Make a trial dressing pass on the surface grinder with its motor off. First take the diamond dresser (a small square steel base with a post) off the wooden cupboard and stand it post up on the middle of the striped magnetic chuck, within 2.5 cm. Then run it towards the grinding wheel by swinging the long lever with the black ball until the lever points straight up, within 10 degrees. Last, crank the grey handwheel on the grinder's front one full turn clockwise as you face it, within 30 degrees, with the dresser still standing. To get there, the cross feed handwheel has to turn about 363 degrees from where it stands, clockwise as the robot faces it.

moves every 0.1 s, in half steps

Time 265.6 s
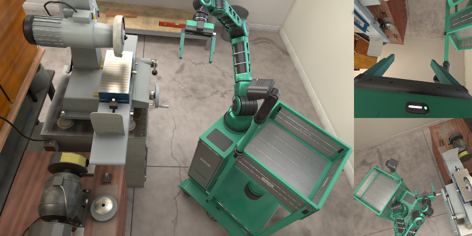C553 R542683473495552414600500495128e618701574

R502500497
R502498497
R501496496500500503500
R502494491502502507500
R501492486506502512500
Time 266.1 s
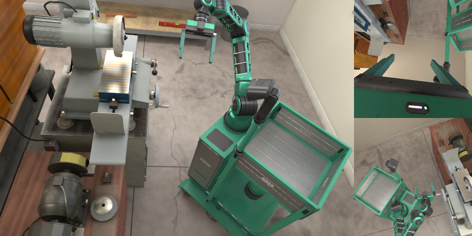C553 R542683472494552415600502494128e619700573

R499488482506502518500
R496486476508504522500
R495486471510504526500
R496484466512504530500
R491484463514504534500
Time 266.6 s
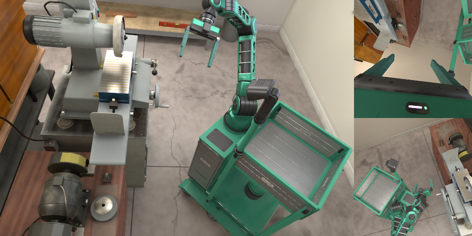C553 R541679465478556420596526492128e628692568

R491482457517504537500e531462468
R487484449520502539500
R484488446523502541500
R479490443526500544500
R477494439529498546500
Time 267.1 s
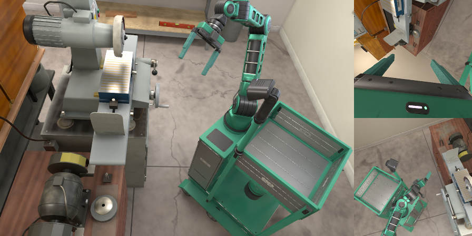C553 R536676452456559433579561501128e639678555

R473500435532498546500
R468506431535496546500
R463512427538494546500
R459524426542492544500
R456534427543490542500e509458412
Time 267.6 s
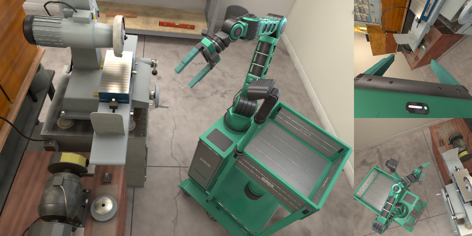C553 R526681434435557450549582531128e647665533

R450544425544488541500e502460407
R448554428544486538500e495464404
R445564431545486533500e486468402
R445574438545484531500e478472403
R443588440546482529500e469476401
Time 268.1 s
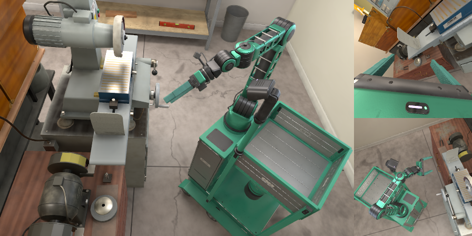C553 R511697416424553463516572568128e646656507

R446594449544482525500e461482405
R446602455543482524500e454486407
R449608462541482520500e446492411
R455612469539482516500e441496417
R459612478536482513500
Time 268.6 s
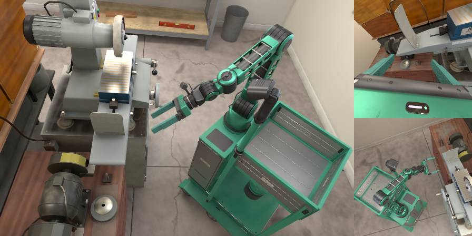C553 R497725406420551469492542590128e635653483

R464612484533482511500
R470608489530482511500
R475608493527482508500
R481602498523484506500e428514455
R483596502522486505500e426516464
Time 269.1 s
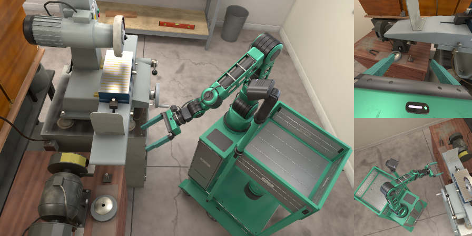C553 R490754405420552470475517595128e619655468

R489584504519486505500e430518472
R493578502516488502500e435518476
R495570506514490501500e439518480
R499560504512490502500e446518485
R502552504509492502500e450516489
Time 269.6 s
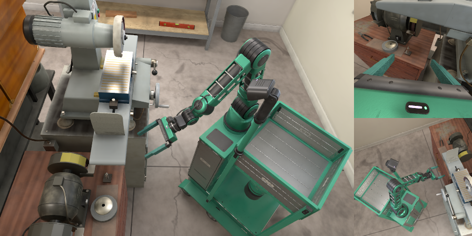C553 R488773406422554468465504593128e606658462

R502538504507494501500e457514494
R502530501507496501500e463512496
R502520501
hold
R503502500
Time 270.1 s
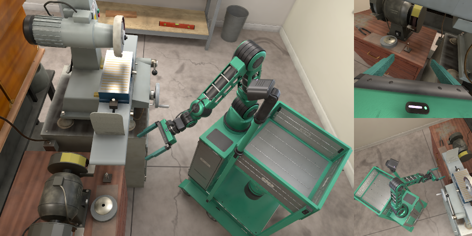C553 R488778407423555469463500593128e601660460

hold
hold
hold
hold
hold
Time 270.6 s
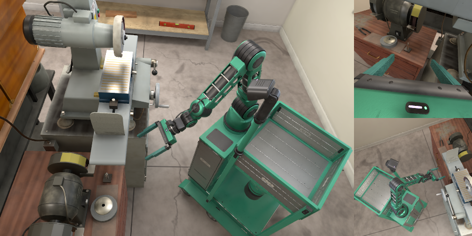C553 R488779407423555469463500593128e601660460

R504498495
hold
hold
hold
R492506488500498500494
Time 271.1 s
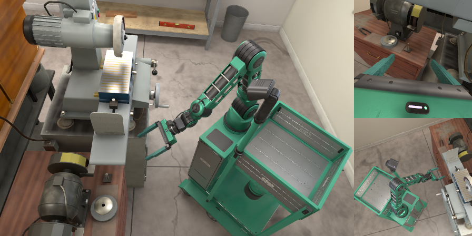C553 R488778407423555468462500593128e601660460

R476518479500498500477
R455534464
R437546450502500501469
R425554440
R422556438500500500483
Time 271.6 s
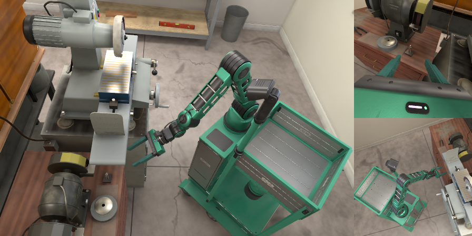C553 R473789396423555468462500592071e586669451

R424556442
R428552446500500500493
R445538456
R467522471
R486510486
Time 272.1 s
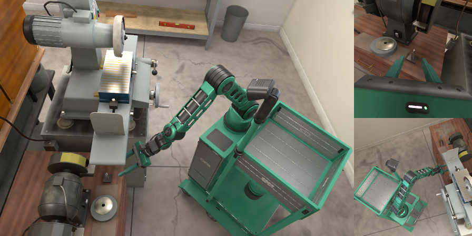C553 R458800385423556468462500592061e571682441

hold
R501498498
hold
R498500499499500502497
R491506495
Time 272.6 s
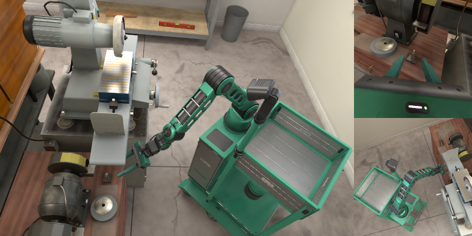C553 R457800385423555468462500592061e571683441

R479514491
R460526483
R446536478e448556482
R445538476500500500480
R456532478500500500477
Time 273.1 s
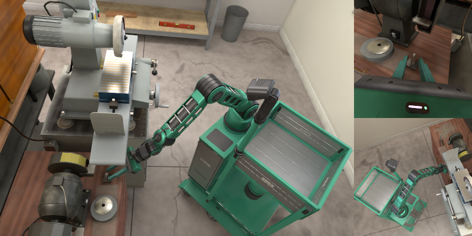C553 R446808380423555468462500592035e563692436

R466524485
R476516488
R488506493
hold
hold
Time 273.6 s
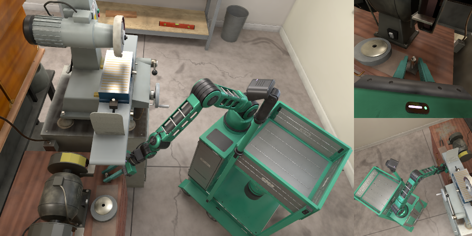C553 R441811378423555468462500593035e559697434

R503498500500500500465
hold
hold
R501500498
hold
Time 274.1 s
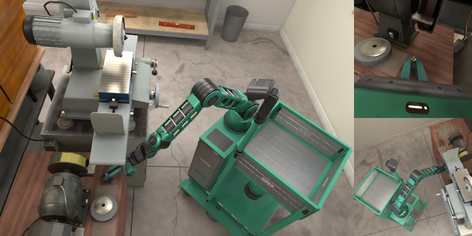C553 R441811378423555468462500593014e559697434

hold
hold
hold
R508486499
R517474504
